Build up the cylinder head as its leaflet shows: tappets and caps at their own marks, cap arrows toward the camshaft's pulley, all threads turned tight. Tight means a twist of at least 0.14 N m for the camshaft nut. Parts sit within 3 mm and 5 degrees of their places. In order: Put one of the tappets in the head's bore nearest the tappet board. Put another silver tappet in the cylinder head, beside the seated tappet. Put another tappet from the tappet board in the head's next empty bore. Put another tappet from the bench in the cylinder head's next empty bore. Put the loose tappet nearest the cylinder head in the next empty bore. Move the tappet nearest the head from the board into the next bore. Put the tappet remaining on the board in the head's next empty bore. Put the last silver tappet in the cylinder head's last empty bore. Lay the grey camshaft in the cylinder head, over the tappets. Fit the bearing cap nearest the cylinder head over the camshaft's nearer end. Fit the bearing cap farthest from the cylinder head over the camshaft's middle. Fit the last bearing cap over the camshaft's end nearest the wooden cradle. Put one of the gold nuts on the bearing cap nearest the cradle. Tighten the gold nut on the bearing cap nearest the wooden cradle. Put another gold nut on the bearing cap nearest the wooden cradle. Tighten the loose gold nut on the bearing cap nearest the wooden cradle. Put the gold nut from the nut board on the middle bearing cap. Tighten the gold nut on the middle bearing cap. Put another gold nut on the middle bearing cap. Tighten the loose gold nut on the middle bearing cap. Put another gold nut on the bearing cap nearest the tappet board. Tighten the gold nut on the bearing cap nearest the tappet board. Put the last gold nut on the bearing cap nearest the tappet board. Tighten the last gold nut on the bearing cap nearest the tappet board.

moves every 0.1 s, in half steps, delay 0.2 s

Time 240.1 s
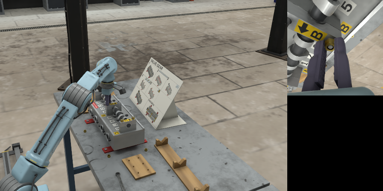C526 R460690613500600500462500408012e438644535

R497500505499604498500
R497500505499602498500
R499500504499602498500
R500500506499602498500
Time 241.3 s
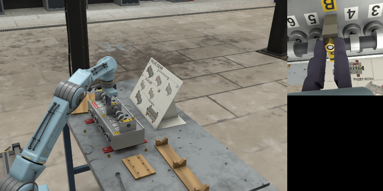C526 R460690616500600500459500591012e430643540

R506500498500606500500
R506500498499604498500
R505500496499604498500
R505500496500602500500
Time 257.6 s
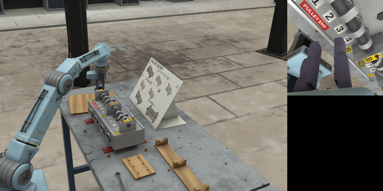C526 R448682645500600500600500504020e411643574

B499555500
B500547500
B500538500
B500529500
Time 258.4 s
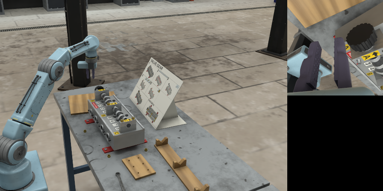C526 R431682681500600500600500504020e394643610

hold
hold
R500500494500496500500
R506500467503482501500
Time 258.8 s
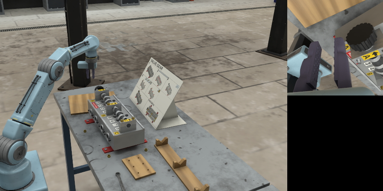C526 R431682680500600500600500504020e394643609

R511498434505464503500
R515496405507446502500
R517498394509436501500
R524498388511430501500
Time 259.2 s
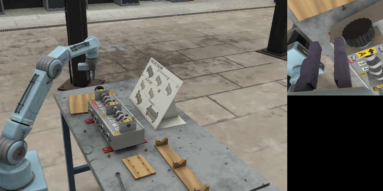C526 R433682673499600502598501518020e394636601

R529498391511424501500
R532500394511422501500
R532500402510424499500
R533498410511428496500
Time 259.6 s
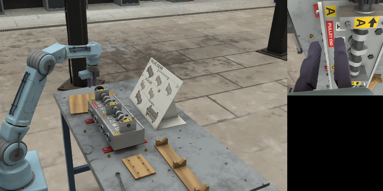C526 R438682650497600508576497565020e393623580

R535498416513428496500
R538498419513430494500
R541500424512430492500
R542500426514428491500
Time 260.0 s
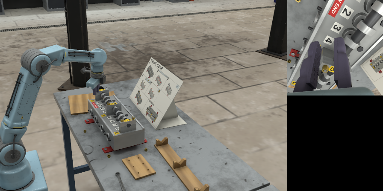C526 R445682629493599515530488595020e392618565

R545500428514430491500
R549500428515428489500
R553500433515430489500
R557500434515428487500
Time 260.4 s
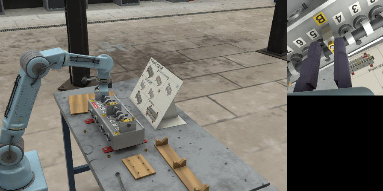C526 R454682613491598520477478595020e394617556

R563500434516428485500
R565500434518428484500
R575500431520426483500
R582500433521426481500e571540445
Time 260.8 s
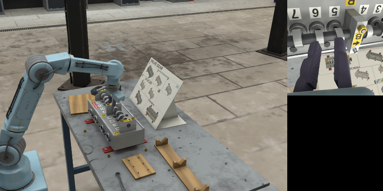C526 R467682599488596525430474566020e402620549

R588504433521426479500e580552440
R588508433521428479500
R578528442519436481500
R565564455516450485500
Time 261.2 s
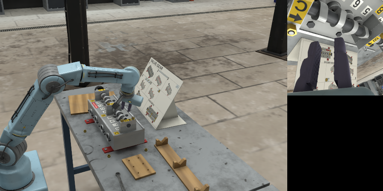C526 R484682584485594532403479516020e416628538

R551592468511466488500
R541606477508476491500
R534612481506480492500
R533612484506480492500
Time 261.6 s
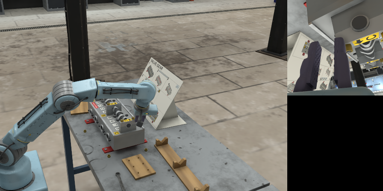C526 R499694573483592536403491476020e431641530

R531602484506482494500
R525582486505486494500
R516550491503492495500
R507522496
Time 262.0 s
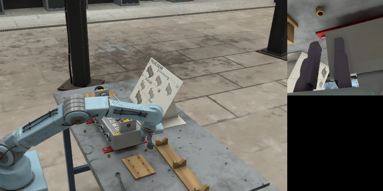C526 R507718569482591538408498461020e440654526

hold
hold
hold
hold
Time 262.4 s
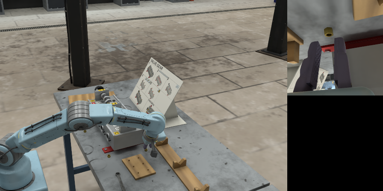C526 R509724568482591538409500458020e443658524

hold
R502500499
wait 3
R491512518
R483524534
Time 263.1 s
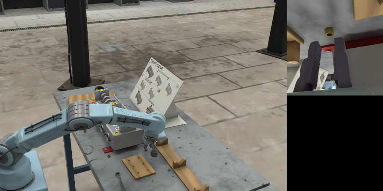C526 R509724568482591538409500458020e443658525

R487532531
R496530514
R501520502
R501506502500498500500
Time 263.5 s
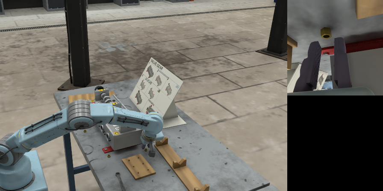C526 R507729573482591538409500458020e443658526

hold
hold
R500500500500500500480
hold
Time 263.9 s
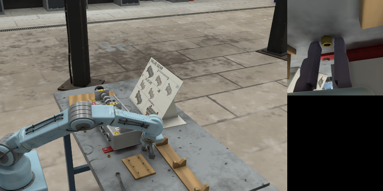C526 R507731573482591538410500457020e444659526

hold
hold
hold
hold
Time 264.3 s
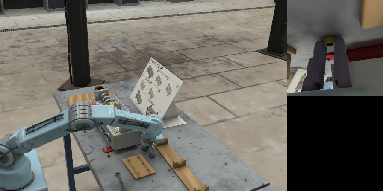C526 R507731573482591538410500457012e444659526

R500496500
R500470500
R499436503
R495408506
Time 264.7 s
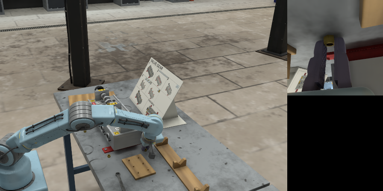C526 R507730573482591538410500457012e444659526

R494392508
R493384511500498500500
R493388513
R488388521500496500500
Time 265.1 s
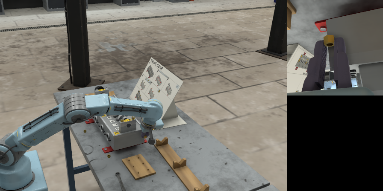C526 R505709575482591538410500457012e439652529

R477396532500494500500
R458422555500492500500
R445452573501488502500
R435476587501486502500
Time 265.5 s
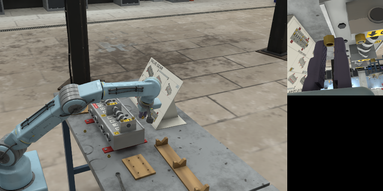C526 R501686580482591537411501454012e435645534

R432494590500486500500
R428498593499486498500
R430500591500486500500e479480527
R435500587502486499500
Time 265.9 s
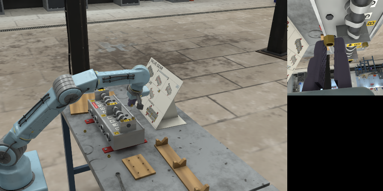C526 R487682600477591535417500445012e428638541

R442500577502488499500
R455506558502490499500
R473514535500494500500
R490512514
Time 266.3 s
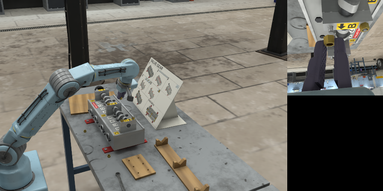C526 R473682617474591533422501437012e424634548

hold
hold
hold
hold
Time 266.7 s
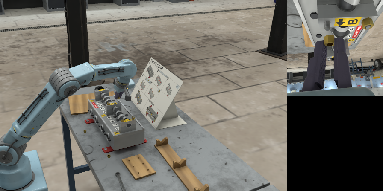C526 R471684620474591533423501436012e424634550

R500510500
R501520502
R503522501
R500518500
R499512498
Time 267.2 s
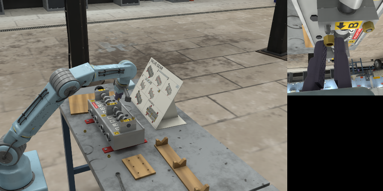C526 R471686621474591533423501436012e424634550

hold
hold
R499502498500500500510
hold
